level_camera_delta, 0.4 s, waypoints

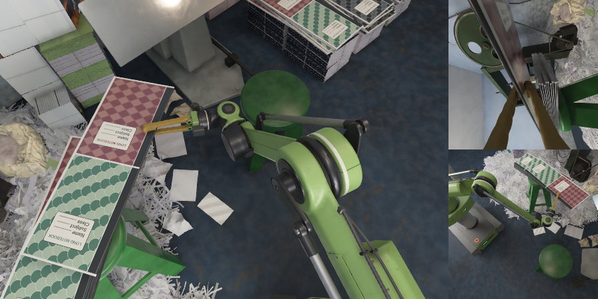R -287 863 512, -97 -10 -22, -9 99 -8, 5. Camera 1482, -5 89 45, 100 6 0

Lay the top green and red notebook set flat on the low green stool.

R647499507498516502495
